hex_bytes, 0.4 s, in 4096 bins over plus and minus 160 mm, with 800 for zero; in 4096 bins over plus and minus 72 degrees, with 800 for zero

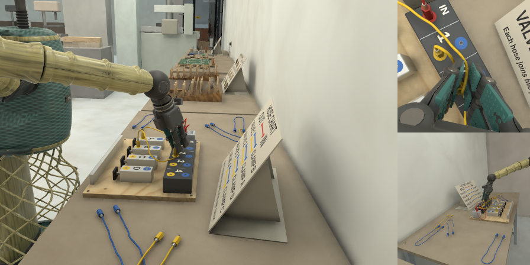R -54 397 1018, 30 91 28, 68 0 -73, 12. Base. Camera 501, 1 33 94, 100 -3 0

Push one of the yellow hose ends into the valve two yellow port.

89E8017347FC7DD7FDEFA800800800
